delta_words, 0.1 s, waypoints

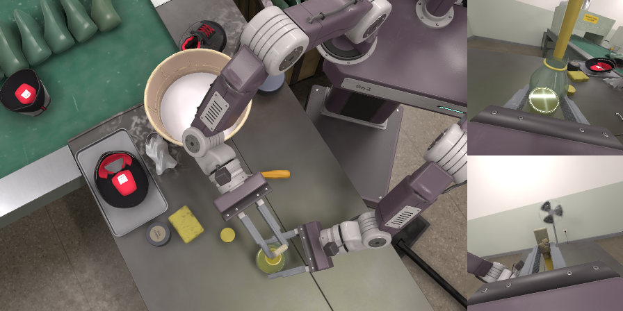R 77 914 79, 55 17 -82, -83 0 -56, 25. L 82 1139 68, -88 43 -22, -24 0 97, 70. Camera 1192, -1 96 28, 100 1 0

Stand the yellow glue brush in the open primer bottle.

R down 78 tipaway 0 close 25 L right 0 cw 1 close 10
